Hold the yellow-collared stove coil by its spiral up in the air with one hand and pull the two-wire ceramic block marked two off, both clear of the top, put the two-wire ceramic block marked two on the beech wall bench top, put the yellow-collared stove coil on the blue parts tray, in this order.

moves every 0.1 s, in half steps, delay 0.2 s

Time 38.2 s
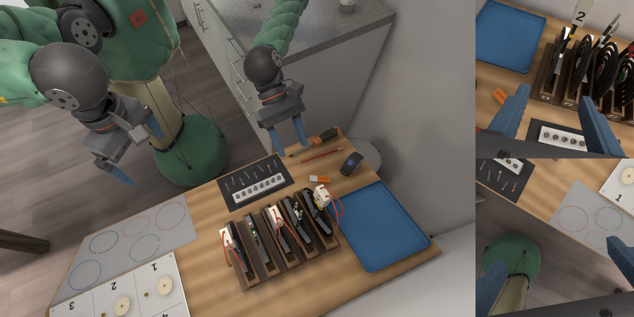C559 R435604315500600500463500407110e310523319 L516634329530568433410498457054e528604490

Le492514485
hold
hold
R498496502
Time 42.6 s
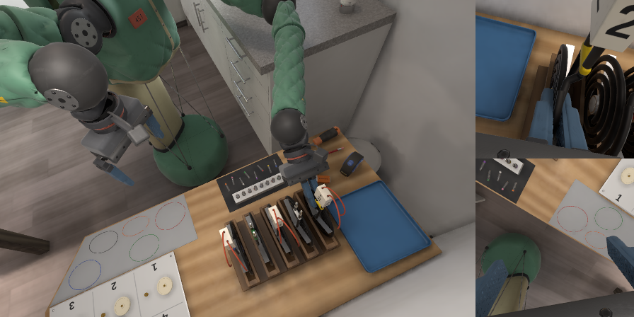C559 R435604315500600500463500407110e310523319 L530657303529565430408500462006e516616469

L497440506
L491432521497500496500e508470503
L483436539499500494500
L478442562500502486500
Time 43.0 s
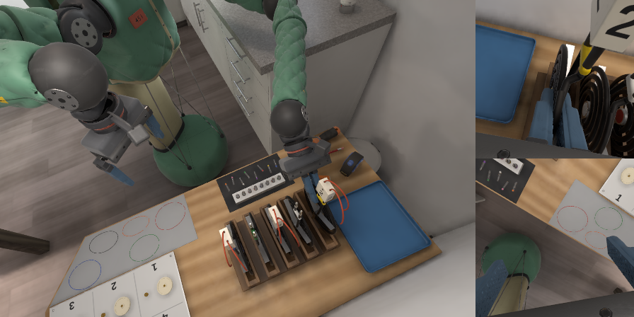C559 R435604315500600500463500407110e310523319 L530648304530565430408500462006e517613470

L471448579501502478500
L469464583500502470500
L470470573501504465500e520478540
L477480554503504461500e511476521
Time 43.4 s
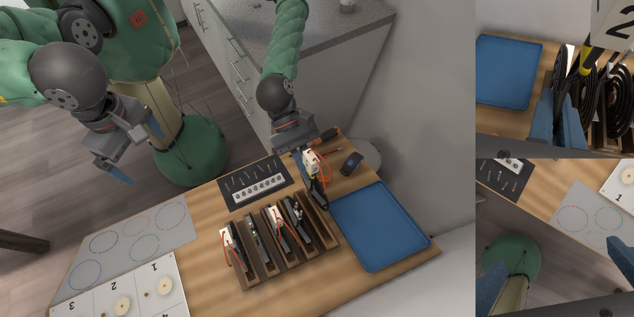C559 R435604315500600500463500407110e310523319 L524638317537561429408512462006e524606480

L482486533503504461500e502480502
L486496516503504461500e496490488
L489494508502504459500e494488483
L489496506503504461500e494490483
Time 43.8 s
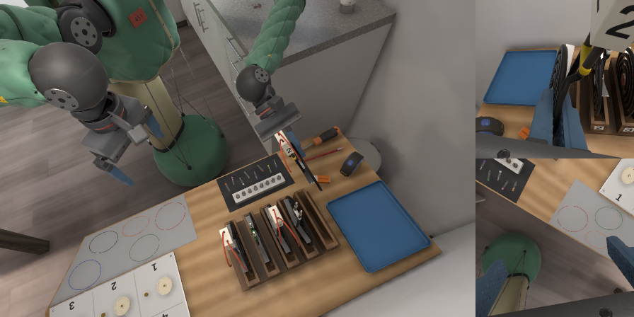C559 R435604315500600500463500407110e310523319 L520635327550550429414537465006e527600487

Re515500494 L489492508501504462500e493490481
R501496506 L489494508501504462500
R507498507498498500493 L489494506500504460500
R526508513496494501500 L489498506503504461500
